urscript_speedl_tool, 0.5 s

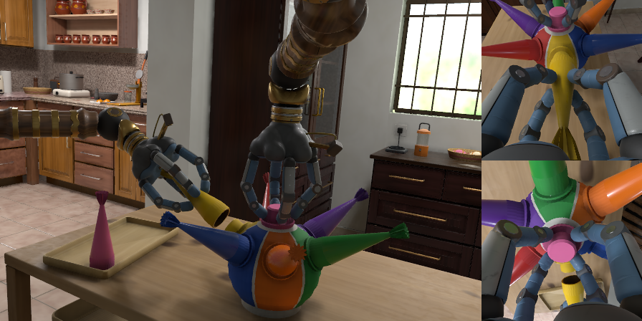R 93 264 845, 0 100 0, -99 0 -10, 44, tips 0 -32 177, 32 0 177, 0 32 178, -32 1 179. L -86 271 942, 77 47 -43, -10 -58 -81, 29, tips 0 26 178, 24 0 178, 0 -23 179, -26 0 179. Camera 466, 1 19 98, 100 -6 0

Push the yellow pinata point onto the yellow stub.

speedl(in_tool([0.000, 0.000, 0.000, 0.00, 0.00, 0.00]), a=5) # right
rq_move(145) # right
set_thumb([0.000, -0.036, 0.003]) # right
set_index([0.038, 0.000, 0.003]) # right
set_middle([-0.002, 0.043, 0.001]) # right
set_ring([-0.041, -0.001, 0.001]) # right
speedl(in_tool([-0.004, -0.003, 0.013, 0.00, 0.00, 0.00]), a=5) # left
rq_move(235) # left
set_thumb([0.000, 0.000, 0.000]) # left
set_index([0.000, 0.000, 0.000]) # left
set_middle([0.000, 0.000, 0.000]) # left
set_ring([0.000, 0.000, 0.000]) # left
